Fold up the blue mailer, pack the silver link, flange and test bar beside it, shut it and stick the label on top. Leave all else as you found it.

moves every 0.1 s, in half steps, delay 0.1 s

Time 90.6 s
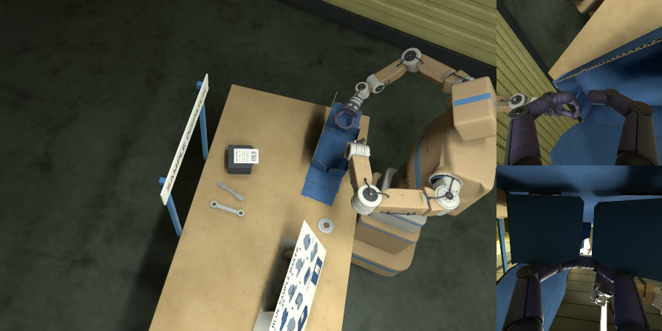C563 R635911517449522417586503448000t500493629i500503630e717859584 L642897482529580552431555453022t500521629i500482628e628832391

L434508428473468499500i500498501e503472476
L432510426473470499500
L434510428474470501500
L435512429474470501500
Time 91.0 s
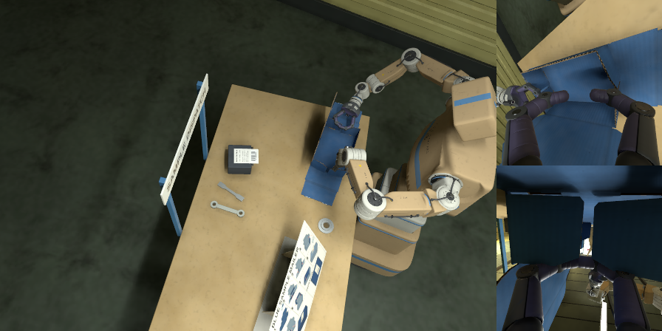C563 R635911517449522417586503448000t500493629i500503630e717859584 L628899466519589542444545430027t500522630i500478631e629827385

L438514427474472501500
L441522424476476502500
L448532423477482504500
L458542423481490506500
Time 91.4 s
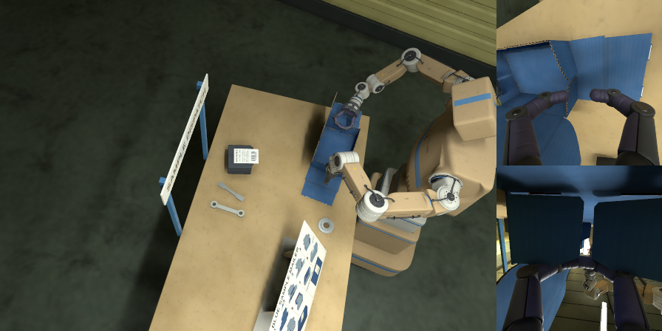C563 R635911517449522417586502448000t500493629i500503630e717859584 L614903451512595529460531414028t500522630i500478631e629826383

L466550426484496506500
L474558435487498506500e499518490
L483560452491498505500e499520493
L490564469493500504500
